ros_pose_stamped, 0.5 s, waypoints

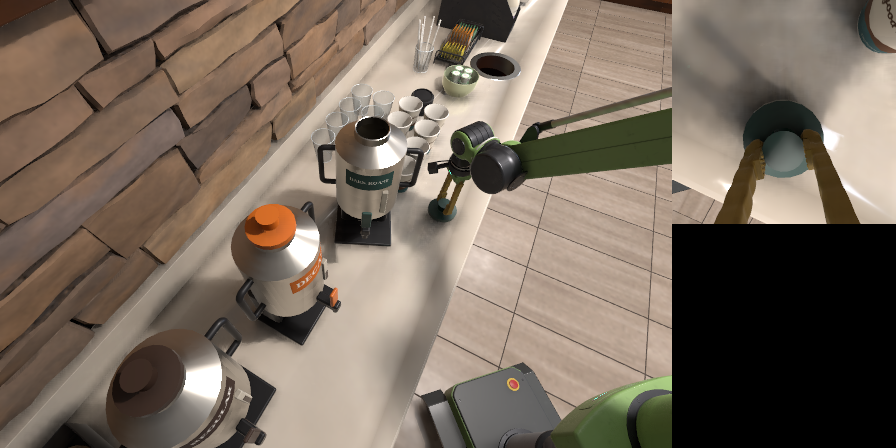R 736 157 46, 0 0 -100, 100 -7 0, 36. Camera 227 634 875, 53 -14 -83, -27 -96 -1
pose: {position: {x: 0.7363, y: 0.1574, z: 0.0456}, orientation: {x: 0.731, y: 0.683, z: 0.000, w: 0.001}}
gripper: {position: 0.0356}

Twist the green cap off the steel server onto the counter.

pose: {position: {x: 0.7360, y: 0.1579, z: 0.0366}, orientation: {x: 0.731, y: 0.683, z: 0.000, w: 0.001}}
gripper: {position: 0.0271}
